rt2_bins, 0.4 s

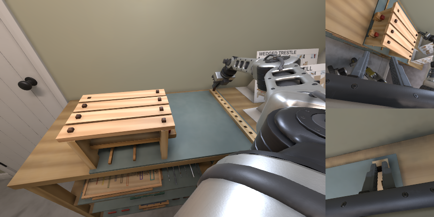R 403 -777 66, 42 -27 -87, -55 -84 0, 11. L 437 162 326, 13 -68 -72, -33 -72 62, 44. Base. Camera 104 -56 463, 57 -51 -64, -66 -75 0

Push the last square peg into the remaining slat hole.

0 136 158 176 129 129 128 255 128 128 128 128 128 128 153 128 128 128
